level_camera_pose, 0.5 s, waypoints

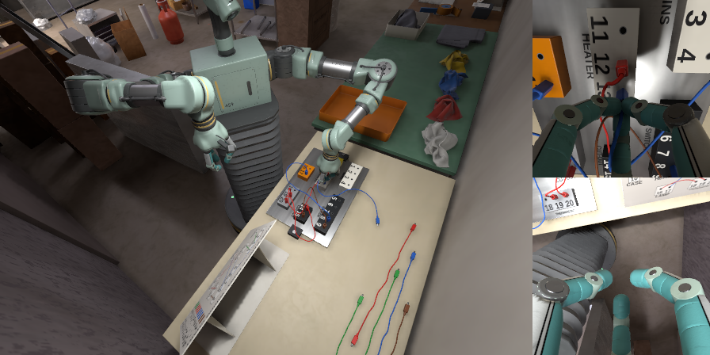R -198 545 475, 0 100 0, -96 0 -26, 23, tips 0 -19 146, 17 9 147, -17 10 147. L 170 864 614, -4 100 1, 100 4 -7, 1, tips 0 9 145, 7 -4 145, -8 -4 144. Base. Camera 947, -8 80 59, 99 10 0
R450636369500600500404500474023t500500500i500500500m500500500 L542716404496600501600504493001t500500500i500500500m500500500 B500500500

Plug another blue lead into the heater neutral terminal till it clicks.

R451636369500600500404500474023 L543717404496600501600504493000t500491495i488507492m512507493
